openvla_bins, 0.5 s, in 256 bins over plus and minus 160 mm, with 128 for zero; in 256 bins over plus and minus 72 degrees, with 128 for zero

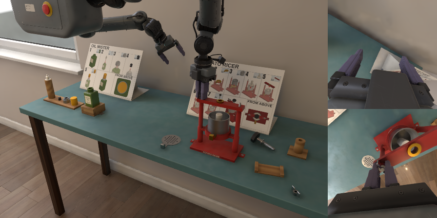R 152 -56 1118, 2 89 45, 63 34 -70, 16. L 60 -283 1520, 56 60 57, 83 -36 -43, 94. Base. Camera 1549, -2 -89 -45

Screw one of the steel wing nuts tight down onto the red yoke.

128 127 128 129 157 143 0 128 128 128 128 128 128 255 128 128 128
